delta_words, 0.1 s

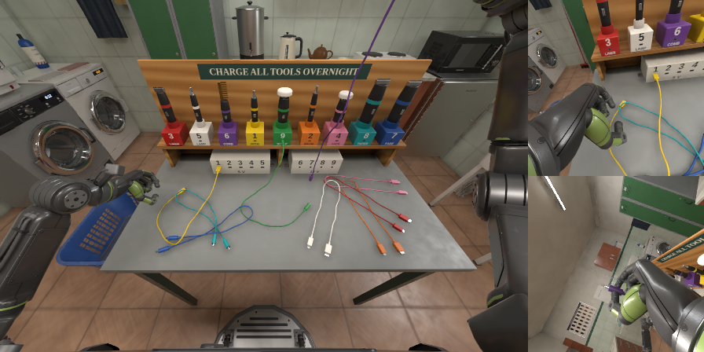R 201 -83 374, -84 -38 -39, -42 1 91, 0, tips 18 36 106, 19 56 107, 7 45 62, -10 44 55, -22 42 50. L -335 441 352, 43 89 16, 29 3 -96, 17, tips 18 -25 106, 17 -69 108, 6 -44 74, -10 -40 66, -21 -39 60. Base. Head 0 46. Camera 556, 0 72 69, 100 0 0

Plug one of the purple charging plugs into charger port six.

R left 11 up 36 away 5 ccw 2t502516490i503484489m500501498r499501499l500500499 L right 0 tipaway 0 open 1t500500500m500500500r500500500l500500499 E499500
